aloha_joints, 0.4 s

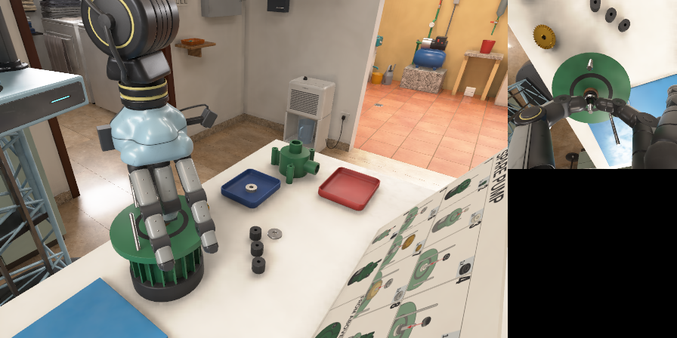R joints 25 28 20 117 -15 38 44, 625 -81 152, 0 0 -100, 78 -62 0, 13, tips 0 -22 158, 30 124 157, 0 15 160, -30 125 157. Torso joints 565. Base. Camera 896 -412 467, -29 81 -51, 94 35 3
[0.433, 0.487, 0.352, 2.039, -0.266, 0.663, 0.765, 0.09, 0.000, -0.022, 0.158, 0.030, 0.124, 0.157, 0.000, 0.015, 0.160, -0.030, 0.125, 0.157, 0.565, 0.000, 0.000, 0.000]

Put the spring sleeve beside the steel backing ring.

[0.435, 0.481, 0.355, 2.038, -0.262, 0.670, 0.762, 0.00, 0.000, -0.017, 0.156, 0.030, 0.114, 0.166, 0.000, 0.010, 0.158, -0.030, 0.113, 0.166, 0.565, 0.000, 0.000, 0.000]
